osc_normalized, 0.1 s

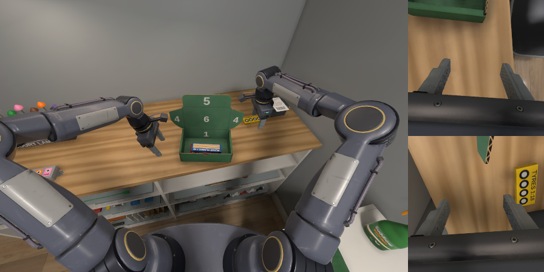R 591 -248 142, 7 -9 -99, 99 13 6, 76. L 460 188 114, 0 -26 -97, -100 1 0, 71. Base. Head 0 50. Camera 50 0 673, 64 0 -77, 0 -100 0

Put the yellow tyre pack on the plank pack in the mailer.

[0.141, -0.009, -0.055, -0.020, -0.022, 0.031, -0.38, 0.002, 0.001, -0.001, 0.000, 0.000, 0.000, -0.30, 0.000, 0.000, 0.000, 0.000, 0.000]
